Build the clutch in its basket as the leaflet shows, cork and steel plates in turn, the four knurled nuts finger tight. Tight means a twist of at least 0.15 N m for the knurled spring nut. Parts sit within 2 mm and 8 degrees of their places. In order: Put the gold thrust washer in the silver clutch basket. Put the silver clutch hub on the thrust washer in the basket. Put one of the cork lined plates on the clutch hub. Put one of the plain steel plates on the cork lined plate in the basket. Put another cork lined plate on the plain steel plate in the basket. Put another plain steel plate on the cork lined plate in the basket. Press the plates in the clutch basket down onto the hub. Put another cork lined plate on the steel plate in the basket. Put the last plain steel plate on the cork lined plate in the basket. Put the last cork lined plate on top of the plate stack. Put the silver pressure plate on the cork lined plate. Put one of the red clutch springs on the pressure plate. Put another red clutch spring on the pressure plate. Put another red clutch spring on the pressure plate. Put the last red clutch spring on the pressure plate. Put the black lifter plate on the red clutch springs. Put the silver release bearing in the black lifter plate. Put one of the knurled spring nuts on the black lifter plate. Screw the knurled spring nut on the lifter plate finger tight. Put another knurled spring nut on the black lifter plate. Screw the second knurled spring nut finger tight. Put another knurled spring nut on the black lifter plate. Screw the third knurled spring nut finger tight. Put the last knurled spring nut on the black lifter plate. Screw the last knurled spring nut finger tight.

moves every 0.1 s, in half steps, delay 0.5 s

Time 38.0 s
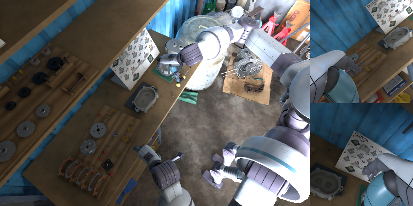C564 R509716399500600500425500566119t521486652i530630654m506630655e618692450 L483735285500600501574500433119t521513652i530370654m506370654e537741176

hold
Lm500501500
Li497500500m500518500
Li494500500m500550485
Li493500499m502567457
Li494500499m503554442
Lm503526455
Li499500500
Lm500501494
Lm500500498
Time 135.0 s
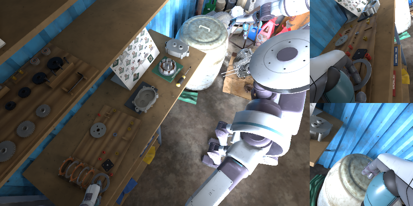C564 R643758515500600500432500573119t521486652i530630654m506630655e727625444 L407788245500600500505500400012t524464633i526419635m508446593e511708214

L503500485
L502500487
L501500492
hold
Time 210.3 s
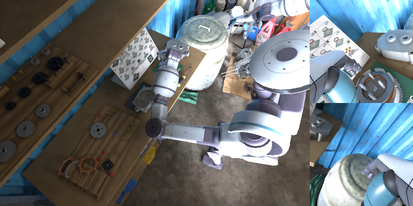C564 R643758515500600500432500573119t521486652i530630654m506630655e726625444 L508770457499600501549501413117t518507652i533370653m509370655e493747326

hold
L507510517
L516520534
L525530546
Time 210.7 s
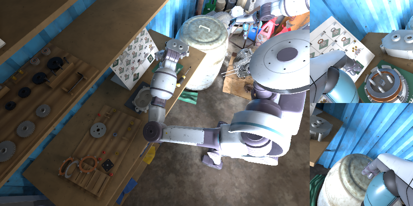C564 R643758515500600500432500573119t521486652i530630654m506630655e727626444 L505765452499600501549501413119t521513652i533370653m509370655e490744320

L523530549
L519528539
L513520524
L504516509
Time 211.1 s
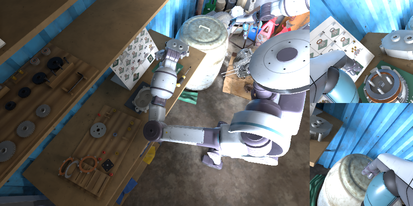C564 R643758515500600500432500573119t521486652i530630654m506630655e727626444 L506766454500600501549501413119t522514652i533370653m509370655e490744322

L500516502e500502498
L500518500
L500516500
Lt499499500
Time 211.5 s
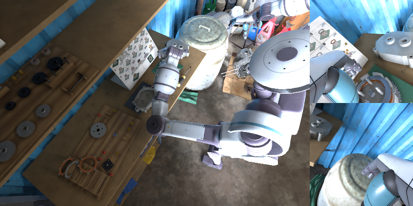C564 R643758515500600500432500573119t521486652i530630654m506630655e727626444 L510772463500600500549500413119t522514652i533370653m509370655e494747330

hold
L498502498t498498501
Lt497497501
L498500500
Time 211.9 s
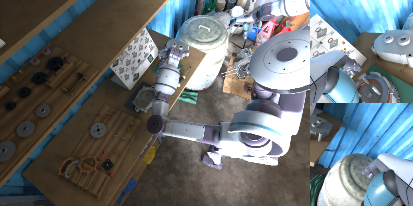C564 R643758515500600500432500573119t521486652i530630654m506630655e726625444 L511775463500600500549501413119t523515652i533370653m509370655e495747331

L498490500
L496480501t496497501
L487480504
L479488508
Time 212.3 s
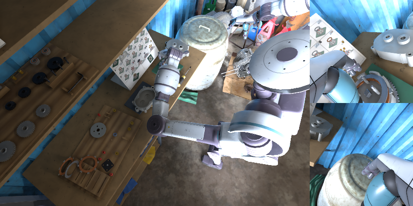C564 R643758515500600500432500573119t521486652i530630654m506630655e726625444 L511776463500600500549501413119t523515651i533370653m509370655e495748331

L483500507t500501500
L491506504t502502500
L498508500
L500508498
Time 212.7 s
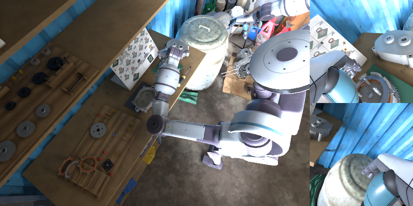C564 R643758515500600500432500573119t521486652i530630654m506630655e726625444 L510774463499600501550501413119t522514652i533370653m509370655e495747331

L502508498
L502510498
L502510498t501500500
L502508498
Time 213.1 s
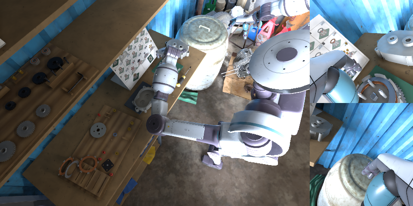C564 R643758515500600500432500573119t521486652i530630654m506630655e726625444 L507774464500600500549501413119t521514652i533370653m509370655e494746331

hold
L500502500
L500502500
hold
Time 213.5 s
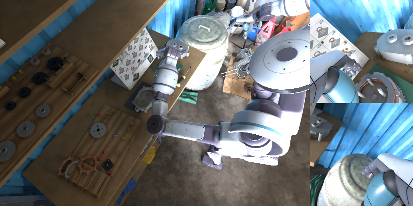C564 R643758515500600500432500573119t521486652i530630654m506630655e726625444 L507775464500600500549501413119t521514652i533370653m509370655e495747331

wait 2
L498502502
hold
L497502505
L497502507t500499500
L495502507
L497502507t501498500
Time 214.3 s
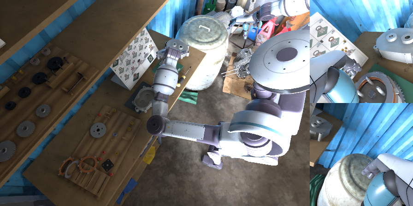C564 R643758515500600500432500573119t521486652i530630654m506630655e726625444 L507776464500600500549501413119t522514652i533370653m509370655e495748330

Lt501497500
L500500502t501496500
Lt500500501
Lt499501501
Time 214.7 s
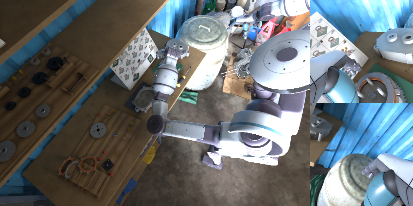C564 R643758515500600500432500573119t521486652i530630654m506630655e726625444 L507776465500600500549500413119t521515651i533370653m509370655e495748331

hold
Lt500501500
L504498499500504500500t500501500
L508494499500510500500
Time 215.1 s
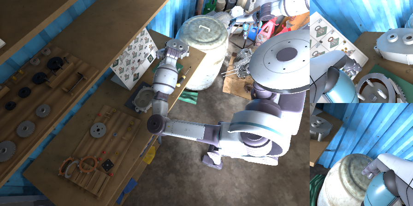C564 R643758515500600500432500573119t521486652i530630654m506630655e726625444 L506776465500600500549501413119t522512651i533370653m509370655e495748332

L518494497500516500500
L528496495500520500500e494492491
L529500493500520500500
L521500492500514500500
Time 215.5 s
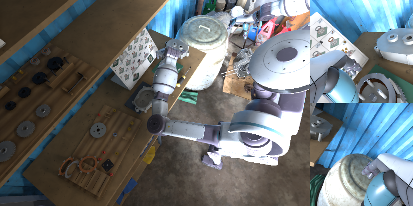C564 R643758515500600500432500573119t521486652i530630654m506630655e726625444 L506776465499600501549501413119t522513652i533370653m509370655e495748332

L512504490500508498500
L506502491
L502500489
L502500491
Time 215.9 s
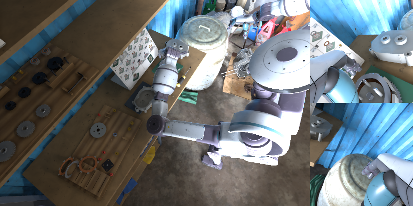C564 R643758515500600500432500573119t521486652i530630654m506630655e726625444 L509775465499600501542501409119t521514652i533370653m509370655e494747330

L502500491
L504500491
L502500491
L502502491
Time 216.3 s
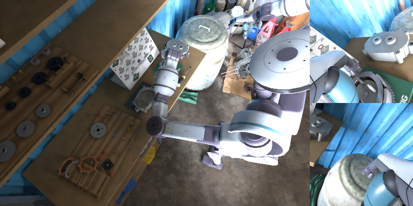C564 R643758515500600500432500573119t521486652i530630654m506630655e727626444 L513776463499600501533501406119t522514652i533370653m509370655e494747328

L501502494
hold
hold
L500496500
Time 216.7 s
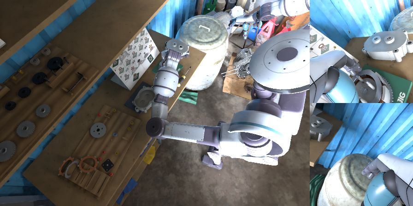C564 R643758515500600500432500573119t521486652i530630654m506630655e727626444 L514776461500600501533501406119t522514652i533370653m509370655e494748327

L500478498
L495454493498498500500
L478438469
L460436446498498502500e470462457
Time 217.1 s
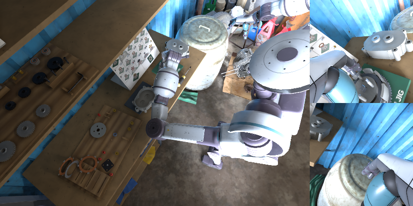C564 R643758515500600500432500573119t521486652i530630654m506630655e727626444 L514776460500600501533501406119t522514652i533370653m509370655e494748326

L441448423498496502500e469466432
L433462413496496501500e473472420
L431474409496494501500e478478413
L432482409494494501500
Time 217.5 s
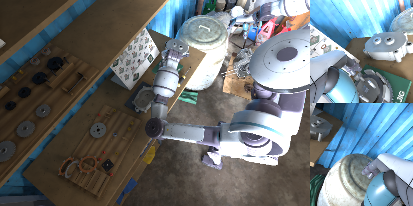C564 R643758515500600500432500573119t521486652i530630654m506630655e727626444 L514771459500600500534500406119t522514652i533370653m509370655e493746326

L431488409494494503500
L428490407494496503500
L430496407496496501500
L430496407496496501500e499482407
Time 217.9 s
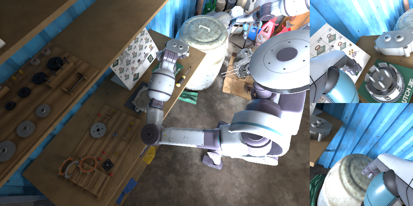C564 R643758515500600500432500573119t521486652i530630654m506630655e726625444 L503760445498600499536500407119t522514652i533370653m509370655e487739314

L430498407496496501500e504478408
L428496407496494503500e508480411
L430500407496494503500e512484412
L430502407496496503500e513484416
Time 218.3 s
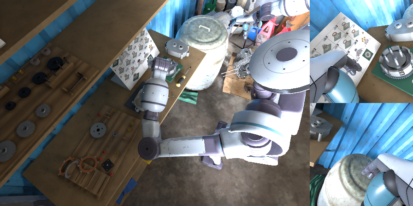C564 R643758515500600500432500573119t521486652i530630654m506630655e726625444 L489758426496600496539498408119t522514652i533370653m509370655e484737295

L428500407496496501500e516482420
L428500407496496501500e519482423
L430500407496496501500e521480425
L432502407496496503500e522482429
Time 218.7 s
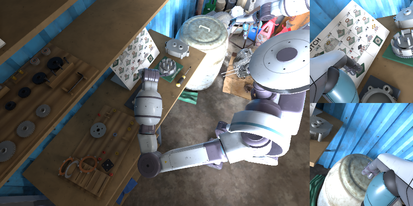C564 R643758515500600500432500573119t521486652i530630654m506630655e727625444 L474757407495600494542497410119t522514652i533370653m509370655e485733275

L430500407496496503500e522480433
L430500407496496501500e523480439
L428498407496496501500e524480443
L428500407496496503500e523482449
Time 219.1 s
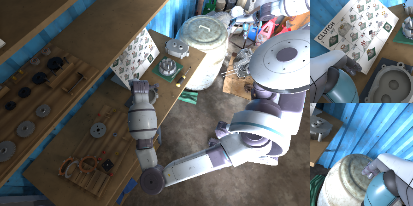C564 R643758515500600500432500573119t521486652i530630654m506630655e726625444 L461757390494600492545495411119t522514652i533370653m509370655e489729258

L430500407496496503500e522482453
L431500409496496501500e521482458
L430500407498496500500
L430502407496496503500
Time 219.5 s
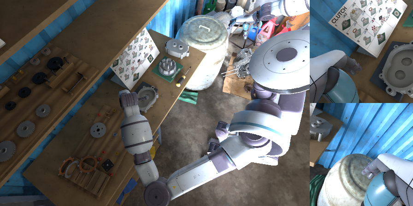C564 R643758515500600500432500573119t521486652i530630654m506630655e726625444 L446757370493599490547494412119t522514652i533370653m509370655e493725244

L430502407496494503500
L430502407496494503500
L428504407496496503500
L431506409496496503500e507486484
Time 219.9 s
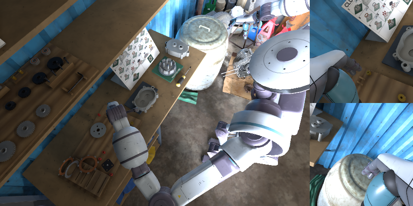C564 R643758515500600500432500573119t521486652i530630654m506630655e726626444 L431757351492599487550493413119t522514652i533370653m509370655e498722234

L431512409494494503500e508490486
L431514409494494503500e503492493
L431522409494494503500e502498498
L433528411496494503500
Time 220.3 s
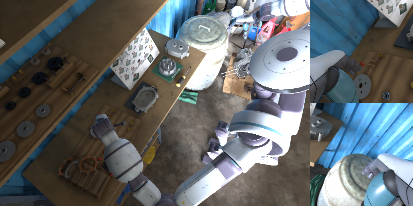C564 R643758515500600500432500573119t521486652i530630654m506630655e726626444 L417757332492599485553491415119t522514652i533370653m509370655e502719228

L438544418496496503500
L444554429496496503500
L463558452
L481554475496498503500
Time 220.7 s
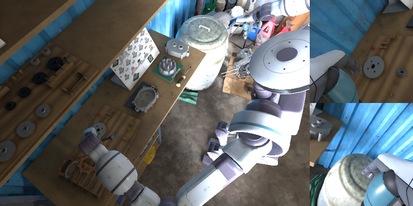C564 R643758515500600500432500573119t521486652i530630654m506630655e726625444 L400760310491598482556489418119t522514652i533370653m509370655e503718225

L495534493
hold
hold
hold
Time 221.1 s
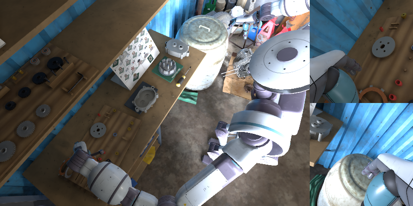C564 R643758515500600500432500573119t521486652i530630654m506630655e726626444 L387767292491597479559488420119t522514652i533370653m509370655e502719227

L497516496
L494532491
L494536491
L495528493
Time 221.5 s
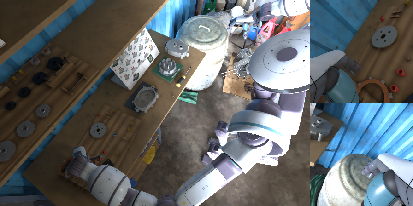C564 R643758515500600500432500573119t521486652i530630654m506630655e726625444 L384775289490597478560488421119t522514652i533370653m509370655e502722227

L497520496e500500500
L499518496
L499514496
L497516496
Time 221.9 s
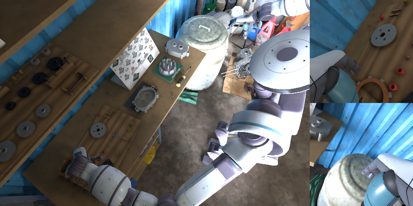C564 R643758515500600500432500573119t521486652i530630654m506630655e727626444 L384778288490597478560488421119t522514652i533370653m509370655e503723228

L497516496
L497516496
L500510498
hold
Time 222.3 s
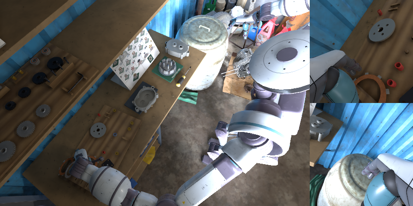C564 R643758515500600500432500573119t521486652i530630654m506630655e726626444 L383783287490597478560488421119t522514652i533370653m509370655e503723228

hold
hold
L500504500
hold
